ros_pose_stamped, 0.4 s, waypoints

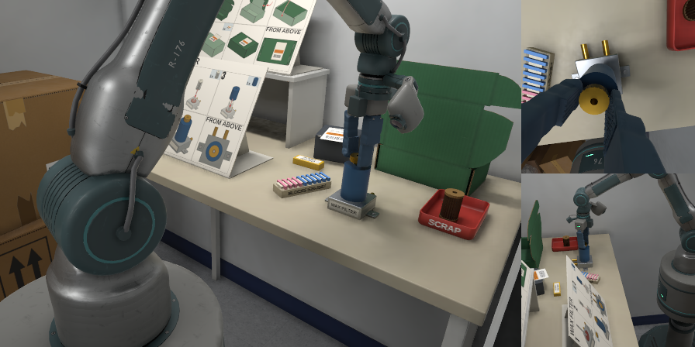R 557 -124 124, -1 0 -100, -45 -89 0, 33. Camera -202 -416 432, 74 54 -41, 60 -80 3
pose: {position: {x: 0.5569, y: -0.1240, z: 0.1237}, orientation: {x: -0.973, y: 0.233, z: 0.005, w: 0.000}}
gripper: {position: 0.0326}

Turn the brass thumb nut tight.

pose: {position: {x: 0.5482, y: -0.1125, z: 0.1244}, orientation: {x: -0.782, y: 0.623, z: 0.003, w: -0.002}}
gripper: {position: 0.0276}
